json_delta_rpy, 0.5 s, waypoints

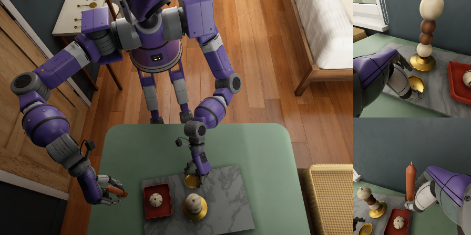R 630 -208 1075, 9 56 -82, 99 -16 -1, 12, tips 16 28 124, 16 65 125, 7 45 62, -11 43 56. L 581 38 836, 27 -47 -84, -87 -50 0, 40, tips 15 -9 125, 15 -85 126, 6 -43 74, -10 -40 66. Base. Camera 813 16 1828, -48 1 -88, 19 98 -9

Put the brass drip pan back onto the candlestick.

{"right": {"position": {"x": -0.1, "y": -0.1, "z": 0.4}, "grip": 0.00, "thumb": {"thumb_x": 2.2, "thumb_y": 22.9, "thumb_z": -7.9}, "index": {"index_x": 3.3, "index_y": -22.5, "index_z": -8.0}, "middle": {"middle_x": 0.0, "middle_y": 0.0, "middle_z": -0.1}, "ring": {"ring_x": 0.0, "ring_y": 0.0, "ring_z": -0.1}}, "left": {"position": {"x": -1.2, "y": -0.2, "z": -25.1}, "rotation": {"roll": 0.0, "pitch": -0.1, "yaw": 0.0}, "grip": 0.57, "thumb": {"thumb_x": -0.2, "thumb_y": 10.5, "thumb_z": -0.1}, "index": {"index_x": -0.2, "index_y": -9.1, "index_z": -0.1}, "middle": {"middle_x": 0.0, "middle_y": -0.2, "middle_z": -0.3}, "ring": {"ring_x": 0.0, "ring_y": -0.3, "ring_z": 0.1}}}
